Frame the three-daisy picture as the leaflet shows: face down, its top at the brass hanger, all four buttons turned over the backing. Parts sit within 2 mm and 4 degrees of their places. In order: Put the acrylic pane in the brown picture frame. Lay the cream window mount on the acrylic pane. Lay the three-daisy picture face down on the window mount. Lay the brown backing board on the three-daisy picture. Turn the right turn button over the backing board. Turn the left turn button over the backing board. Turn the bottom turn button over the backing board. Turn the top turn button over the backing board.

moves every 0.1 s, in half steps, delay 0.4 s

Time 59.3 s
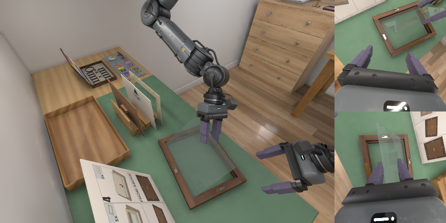C545 R535625335492582443414466463040e487554436 L566621306437577513521500598094e647508267

R507528504
R506524503
R508518503
R510512505
R510504505
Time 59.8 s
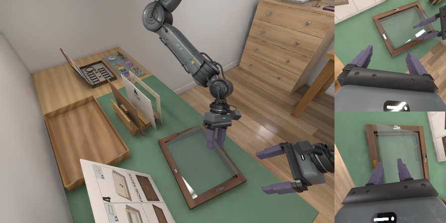C545 R542639338492581442414466463040e490555429 L565621306437577513521500598094e647508267

R510502505
R508500503
hold
R500500500
hold
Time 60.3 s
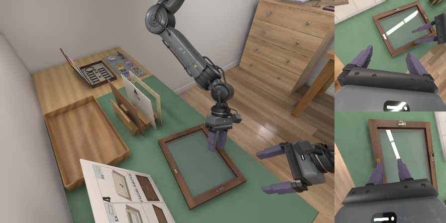C545 R544644339492581442414465463040e493556428 L565621306437577513521500598094e647508267

R500494500
R497466503
R488434508501500499478
R472420520503498497500
R459420530502496496500
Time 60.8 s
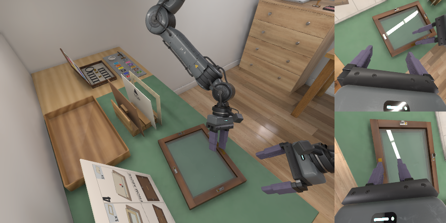C545 R545644340492581442414466463040e493556428 L565621306437577513521500598094e647508267

R455420537503496494500
R454420538503496494500
R452422537503494494500
R449426539506494495500e471460560
R443434545507494493500e471452557
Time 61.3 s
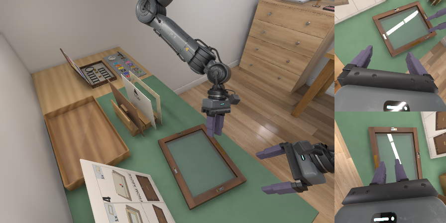C545 R538625345496582443414468461020e484550436 L565621306437577513521500598094e647508267

R438444550506494492500e466438557
R432458556506494492500
R427472560507494490500
R424486563507492490500
R423494561506492492500
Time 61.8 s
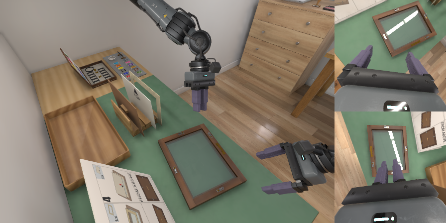C545 R524604356503584447414475455018e474538453 L566621305437577513521500598094e647508267

R424500563506492492500
R423502564507492490500
R423504564507492490500
R423504561506492492500
R423504561506492492500
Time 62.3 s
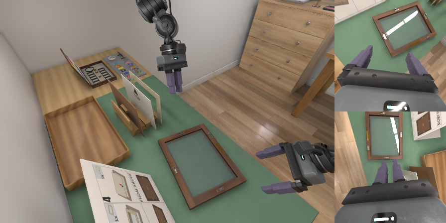C545 R502599375515587453416485447018e470517477 L566621306437577513521500598094e647508267

R424504563509492492500
R433502555507494493500
R448502544504496493500
R471502525
R490500507
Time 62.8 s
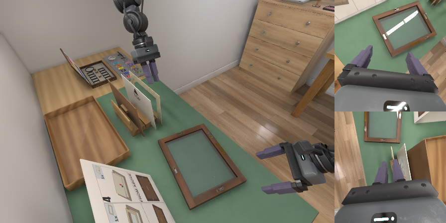C545 R482600391525588459419495441018e472509487 L566621306437577513521500598094e647508267

hold
hold
hold
hold
R501500499500498500500
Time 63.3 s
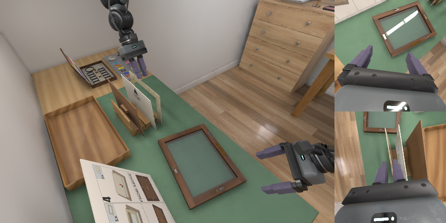C545 R473600398529588462421500439018e473506489 L566621305437577513521500598094e647508267

hold
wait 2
R499520501
R499540501
R500542500
R499536501501502501500
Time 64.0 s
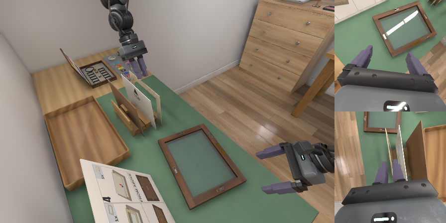C545 R473600398529588463421500438018e473506489 L565621306437577513521500598094e647508267

R499524501
R500512500
hold
R500500500
R500500500500500500482
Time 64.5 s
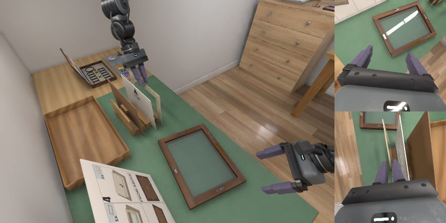C545 R473609399529588463421500439018e472510486 L565621305437577513521500598094e647508267

hold
hold
hold
hold
hold
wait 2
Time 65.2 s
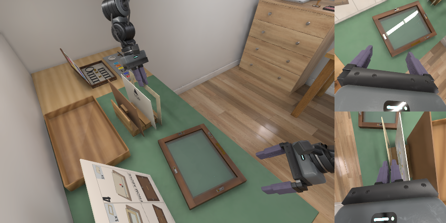C545 R473610399528588463421500439004e472511486 L565621306437577513521500598094e647508267

R500464500
R504434496
R521440472e493480498
R543464443e482500473
R557484427
R560496424
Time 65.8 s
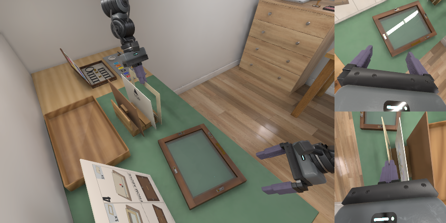C545 R473604398528588463421500439001e472509487 L566621305437577513521500598094e647508267

R562500423
R560500421
R560500421499500501500
R560502421497500503500
R562506423494502508500
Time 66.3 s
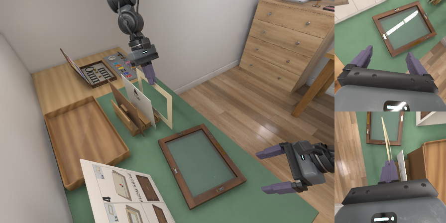C545 R488598379528589463421500439001e467513475 L565621306437577513520500598094e647508267

R562510426491502511500e499532429
R562514426487502515500
R560516427485502519500
R563518430485502519500
R560518430484502521500
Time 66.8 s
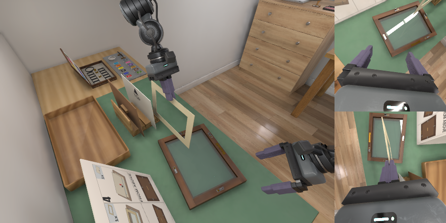C545 R503599360524588460421495439001e465521459 L565621305437577513521500598094e647508267

R551516438487502518500
R541512453488502514500
R522508474493502510500
R507504490
R502500496
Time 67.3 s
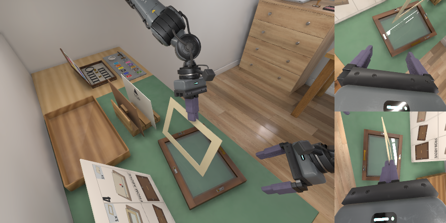C545 R520603340508585448423473443001e469533440 L566621305438577513521500598094e647508267

hold
hold
hold
hold
R500516503
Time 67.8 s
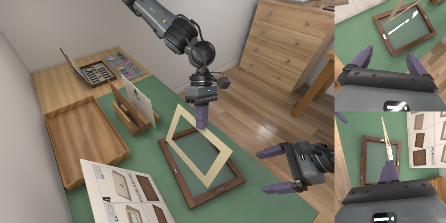C545 R525605334503583445424466445001e473537433 L565621305437577513521500598094e647508267

R498530504
R497530503
R494522497499502501500
R492512491499510501500
R488504484500516500500
R484500483500520500500
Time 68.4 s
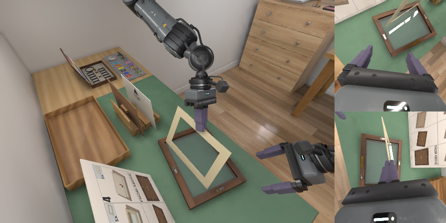C545 R524610335503583445424466445001e474539434 L566621306437577513521500598094e647508267

R484500483500520500500
R485500484500518500500
R485500487500516500539
hold
R497502497
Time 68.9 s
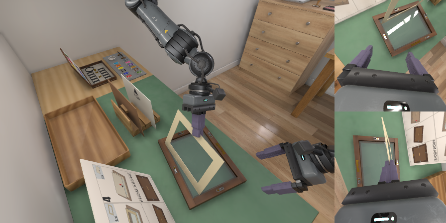C545 R521611331496583444417466455001e476541433 L565621305437577513520500598094e647508267

R499502499500502500500
hold
hold
R506502503
R525516512
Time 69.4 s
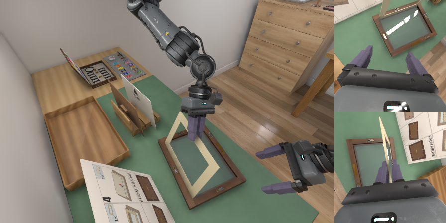C545 R519612329491583445414466463022e477542430 L565621306437577513521500598094e647508267

R550532521
R561546525
R560554526
R553560524
R547564521
